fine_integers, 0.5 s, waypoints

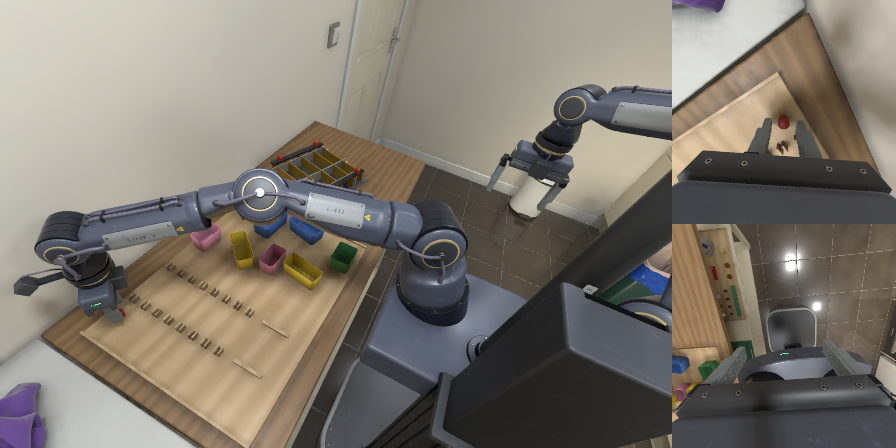R 304 52 284, 0 0 -100, 0 -100 0, 110. L -286 736 39, 0 0 -100, 61 79 0, 34. Base. Camera -434 251 695, 68 21 -70, 43 -89 15
30362,5238,28373,31395,-1,-10,11000,-28640,73554,3895,10066,29731,30,3400,0,0,0

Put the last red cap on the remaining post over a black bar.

30357,5228,28376,31395,-2,-1,11000,-28649,73494,2364,10072,29741,36,3400,19,1,1
